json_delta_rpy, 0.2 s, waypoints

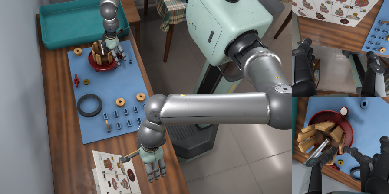R 459 -307 146, 8 -14 -99, -46 87 -16, 14, tips 0 -17 145, 23 92 137, 0 15 147, -23 91 139. L 532 358 347, 0 0 -100, 0 -100 0, 126, tips 0 76 145, 23 -74 147, 0 -74 147, -23 -74 147. Base. Camera 664 555 1183, -23 -44 -87, -91 40 4

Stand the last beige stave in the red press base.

{"right": {"position": {"x": 5.5, "y": 13.8, "z": 27.8}, "rotation": {"roll": 0.3, "pitch": 0.0, "yaw": 2.0}, "grip": 0.12, "thumb": {"thumb_x": 0.0, "thumb_y": -0.5, "thumb_z": -0.1}, "index": {"index_x": 0.0, "index_y": 8.1, "index_z": -6.0}, "middle": {"middle_x": 0.0, "middle_y": 0.7, "middle_z": 0.0}, "ring": {"ring_x": 0.0, "ring_y": 11.6, "ring_z": -9.7}}, "left": {"position": {"x": -0.4, "y": -0.2, "z": 0.3}}}
